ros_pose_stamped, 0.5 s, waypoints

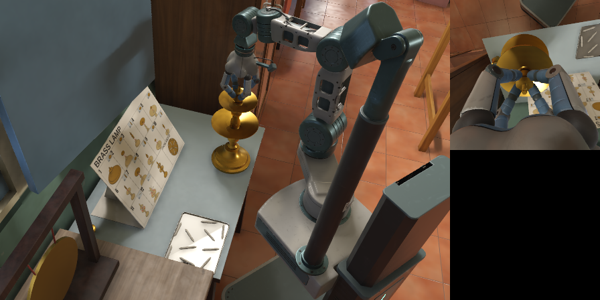R 500 26 330, 1 0 -100, 21 98 0, 21, tips 0 -20 156, 19 0 156, 0 19 156, -20 0 156. Base. Camera -376 748 1217, 55 -43 -72, -56 -83 7
pose: {position: {x: 0.5003, y: 0.0256, z: 0.3296}, orientation: {x: 0.104, y: 0.995, z: 0.001, w: 0.002}}
gripper: {position: 0.0207}
thumb: {thumb_x: 0.0000, thumb_y: -0.0205, thumb_z: 0.1557}
index: {index_x: 0.0192, index_y: 0.0000, index_z: 0.1556}
middle: {middle_x: 0.0000, middle_y: 0.0192, middle_z: 0.1556}
ring: {ring_x: -0.0204, ring_y: 0.0000, ring_z: 0.1562}
base: {forward: 0.0000, left: 0.0000, turn_left: 0.000}

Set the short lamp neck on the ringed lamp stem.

pose: {position: {x: 0.4989, y: 0.0247, z: 0.3294}, orientation: {x: 0.645, y: 0.764, z: 0.002, w: 0.001}}
gripper: {position: 0.0055}
thumb: {thumb_x: 0.0000, thumb_y: -0.0090, thumb_z: 0.1502}
index: {index_x: -0.0013, index_y: -0.0020, index_z: 0.1446}
middle: {middle_x: -0.0020, middle_y: -0.0018, middle_z: 0.1441}
ring: {ring_x: 0.0005, ring_y: -0.0020, ring_z: 0.1452}
